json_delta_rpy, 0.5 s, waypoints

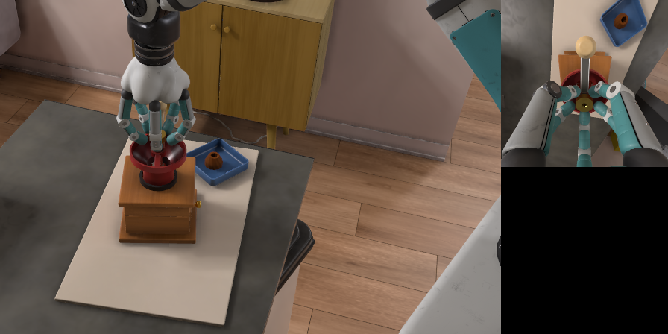R 684 51 203, 0 0 -100, -98 20 0, 33, tips 0 -25 147, 23 -7 146, 14 20 147, -14 19 147, -23 -8 146. Camera 68 660 868, 43 -63 -65, -78 -62 7

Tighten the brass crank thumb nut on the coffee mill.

{"arm": {"position": {"x": 0.1, "y": 0.7, "z": 0.0}, "rotation": {"roll": 0.4, "pitch": -0.1, "yaw": 6.1}, "thumb": {"thumb_x": 0.0, "thumb_y": 1.0, "thumb_z": 0.0}, "index": {"index_x": 0.1, "index_y": 0.1, "index_z": 0.0}, "middle": {"middle_x": 0.0, "middle_y": 0.2, "middle_z": 0.0}, "ring": {"ring_x": 0.2, "ring_y": -0.3, "ring_z": -0.4}, "little": {"little_x": 0.6, "little_y": 0.4, "little_z": -0.1}}}
